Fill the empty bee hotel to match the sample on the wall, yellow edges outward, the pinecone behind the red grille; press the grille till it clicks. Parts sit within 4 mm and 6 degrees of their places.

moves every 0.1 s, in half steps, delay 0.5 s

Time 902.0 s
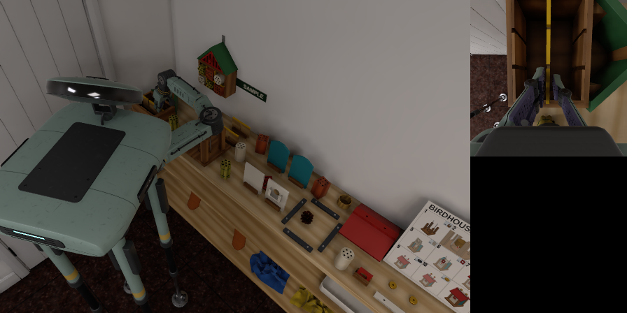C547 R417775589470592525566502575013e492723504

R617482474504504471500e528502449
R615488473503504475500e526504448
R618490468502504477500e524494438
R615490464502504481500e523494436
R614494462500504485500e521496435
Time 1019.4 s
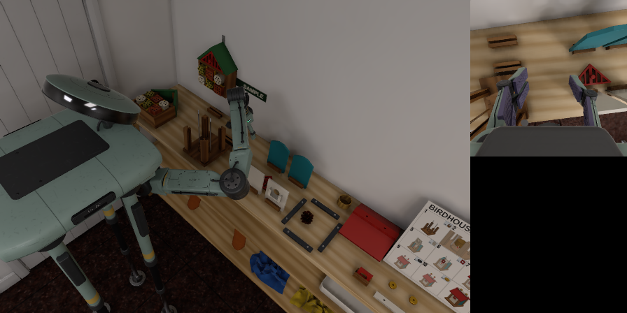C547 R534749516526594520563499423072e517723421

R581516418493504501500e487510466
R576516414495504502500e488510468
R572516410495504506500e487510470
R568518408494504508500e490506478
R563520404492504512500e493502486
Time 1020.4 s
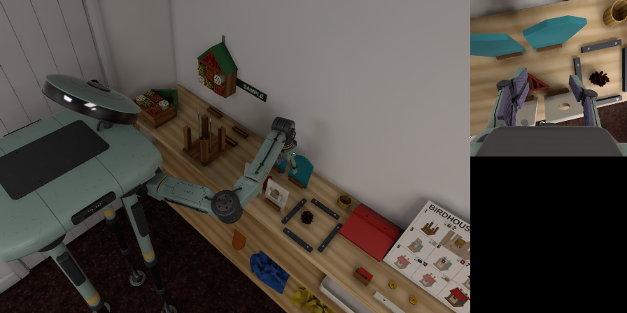C547 R577757473524597509558493419072e511729401

R540546411493504516500
R534552430494502513500
R522548455e506510511
R511536481497500503500
R502518496
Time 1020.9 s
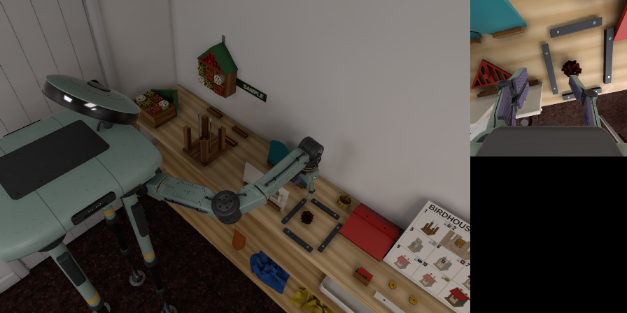C547 R591763447508600504556499417072e511729401

hold
hold
hold
R502510496500502500494
R502524495
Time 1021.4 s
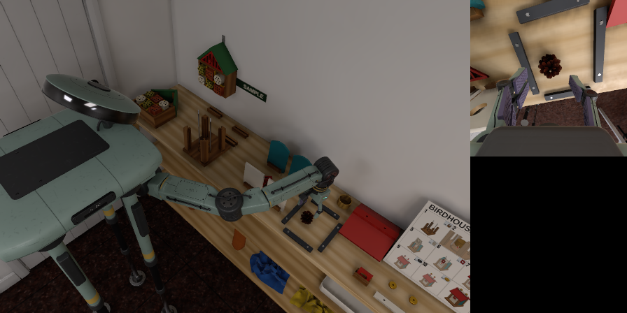C547 R597774434499600500555501417072e513732405

R502538495
R501544498
R500540500
R500532500501500498500
R500516500
hold
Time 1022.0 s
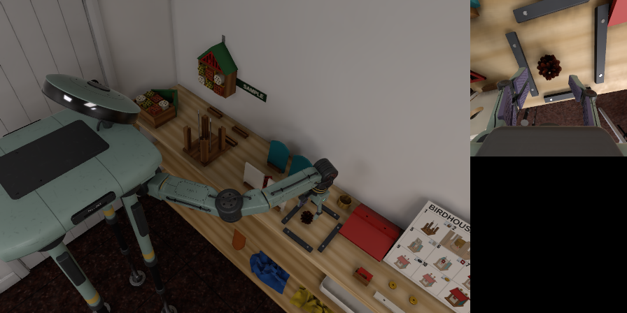C547 R597777433500600500555500416068e513734405

hold
R500500500500500500460
R500500500500500500460
R500500500500500500460
R500500500500500500460
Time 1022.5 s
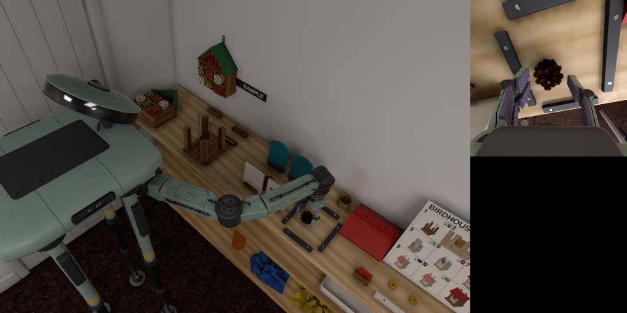C547 R597786433500600500555500416066e513739403

R500500500500500500460
R500500500500500500490
R500500500500500500490
R500500500500500500490
hold
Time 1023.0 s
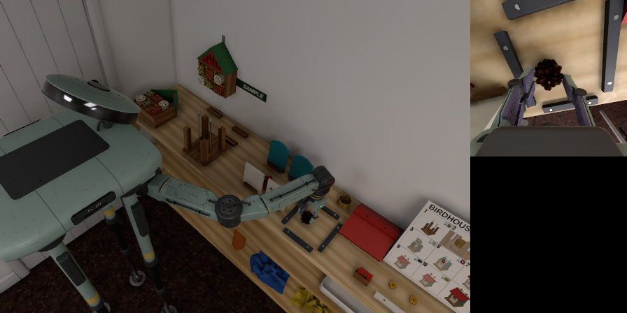C547 R597786433500600500555500416049e513739403

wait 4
R500488500
R500472500
R498446505499500497500e499470502
R493426515501500494500e497460497
R484412535501500487500e488460483
R474414552502500481500e482468472
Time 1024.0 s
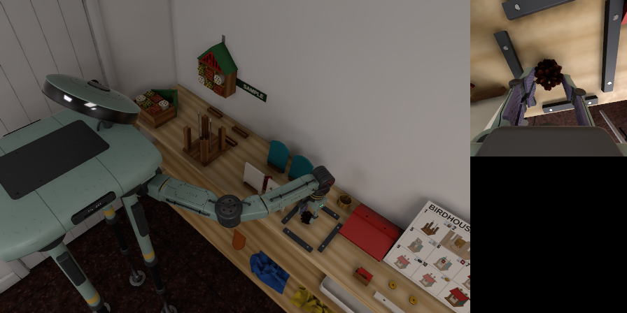C547 R597785433500600500555500416048e513739403

R465422568503500475500e479476464
R457436575505498474500e479484464
R448440580506498476500e482484472
R443446577507500484500e489482486
R438450575507500490500
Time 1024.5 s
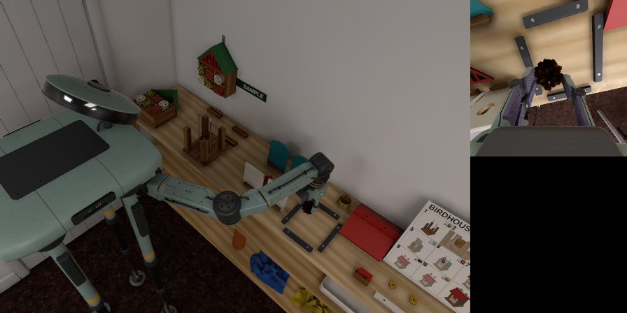C547 R595769438507600501555497416048e512732402

R434452573505498494500
R432454572506498496500
R430456572505498498500e503470517
R429456573505498498500e493444515
R428454573505498498500e493442516
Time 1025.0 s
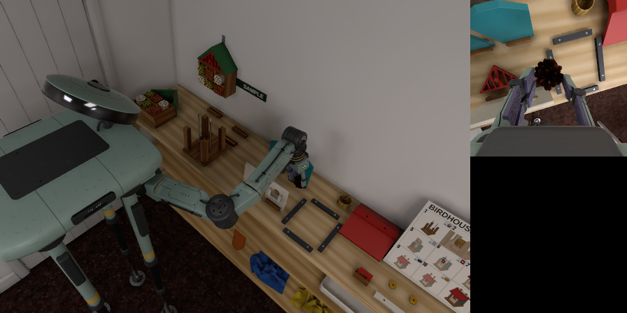C547 R580751459528596505553489416048e507725394

R432458568506500501500e497458521
R440464559506500501500e503472523
R460474541
R474482528503498499500
R488492512
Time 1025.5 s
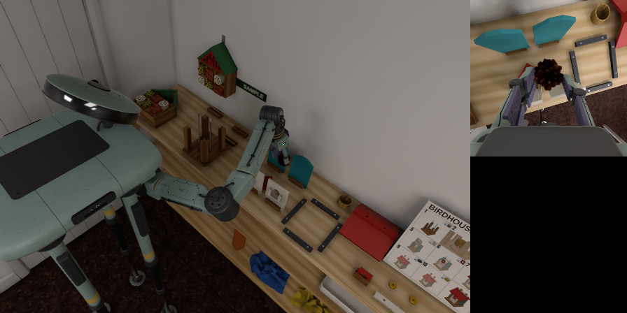C547 R564740476532594509554490416048e506719396

hold
hold
hold
B500501503
B500504513
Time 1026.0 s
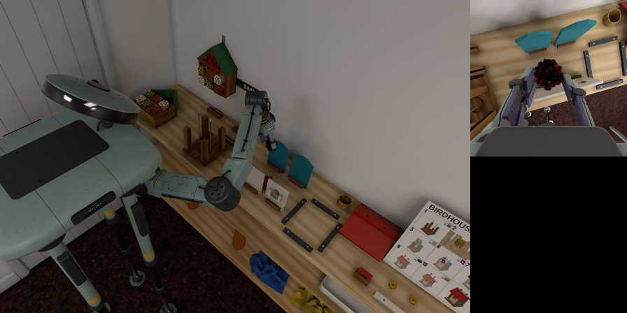C547 R552733487532594512554492416048e506711401

B499508527
B498512541
B498515554
B497518564
B497520571
B497522574
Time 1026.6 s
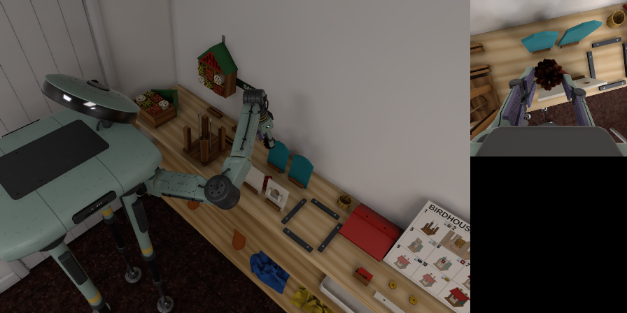C547 R550733491532594514556493418048e506711403

B497522575
B496521573
B497519566
B497516556
B498513545
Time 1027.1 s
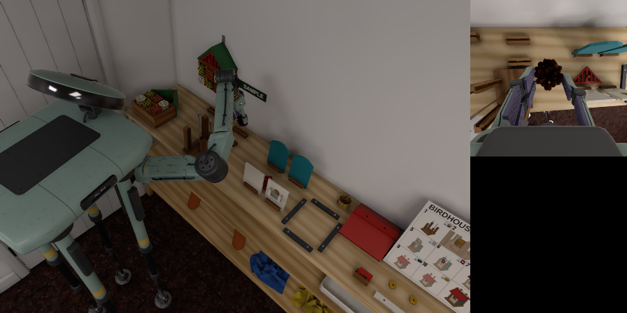C547 R518733528528594520572492431048e496711429

B499509533
B500505518
hold
hold
hold
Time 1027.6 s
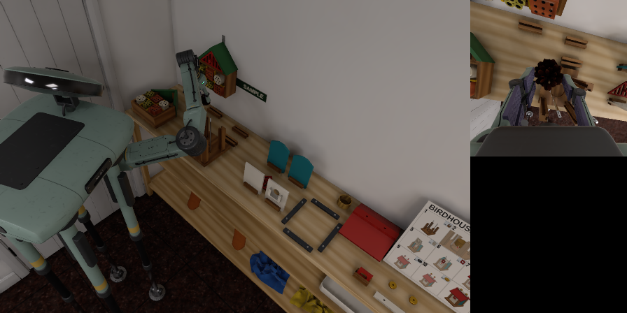C547 R476733559523594526586492450048e476711459

hold
hold
R494502508
R484506521499500502500
R468514541498500504500
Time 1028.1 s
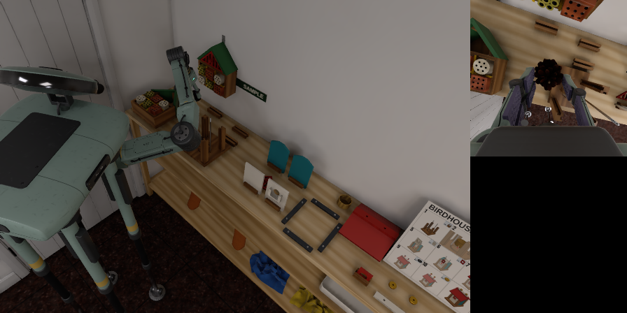C547 R467733563522594527589493454048e470711466

R455518556498498505500
R443522573498498505500e487498577
R437526581499498506500e482498584
R436526583499500506500e477500584
R434526582499498508500e473504589
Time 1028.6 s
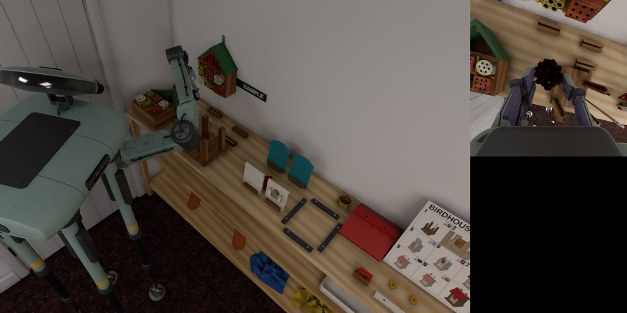C547 R464734568521594526589493454048e470711470

R434526582496498509500e467504588
R433528584494498508500
R434528582490500508500
R434532582484500510500
R438536579479500512500
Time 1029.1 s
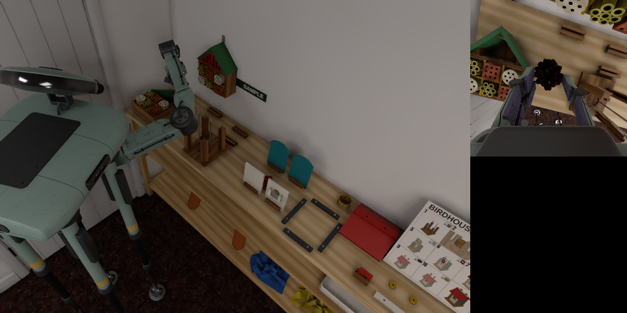C547 R449740586515596524589497455048e466711488

R439546576475498511500
R452558557481498509500e429526580
R470566537489500506500e457526546
R487556518495500502500
R496538505
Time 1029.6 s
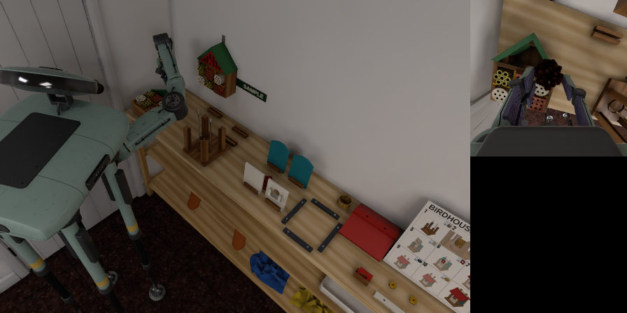C547 R432747607506599513590500456048e454713513

R500518500500500500500
R501506498
hold
hold
R500502500500502500500
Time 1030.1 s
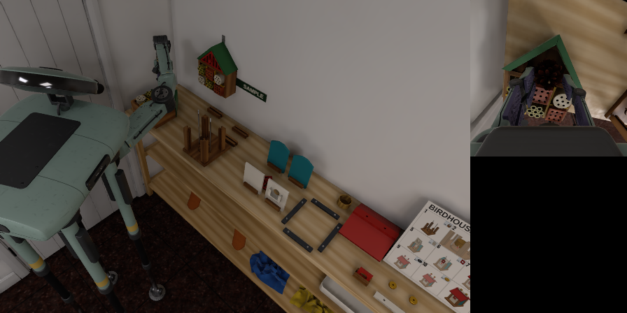C547 R424761618500600500590500457048e438720531

R503506499499506502500
R503516499
R503526499500504500500
R500536500
R500542500
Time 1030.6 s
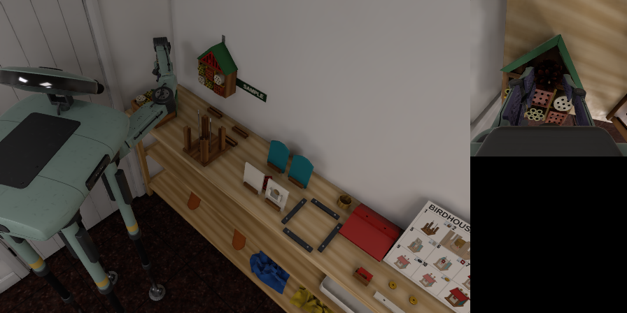C547 R423763618500600500590500457048e439721531

R500546500
R500544500
R500544500e509518495
R500544500e508518497
R500538500e506514496
